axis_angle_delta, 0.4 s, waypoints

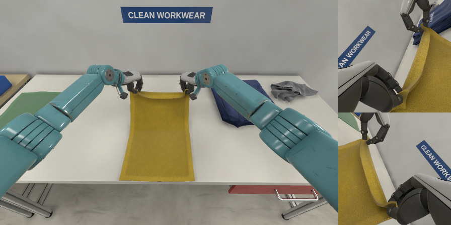R 711 -80 982, 28 0 -96, 79 56 23, 1, tips 15 41 122, 21 57 124, 5 57 123. L 715 150 985, 29 -1 -96, -78 58 -24, 2, tips 15 -39 123, 22 -56 125, 4 -57 125. Base. Head 0 46. Camera 123 0 1446, 70 0 -72, 0 -100 0

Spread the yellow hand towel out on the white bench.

right position: 0.3 0.4 -2.0; rotation: 0.00 1.00 0.07 1.2; gripper: 0.0; thumb: 0.1 0.8 -0.3; index: 0.0 -0.7 -0.3; middle: -0.1 -0.1 0.0
left position: 0.3 0.4 -2.1; rotation: -0.05 1.00 -0.05 1.4; gripper: 0.0; thumb: 0.2 -1.2 -0.4; index: -0.1 0.9 -0.4; middle: 0.0 0.3 -0.1
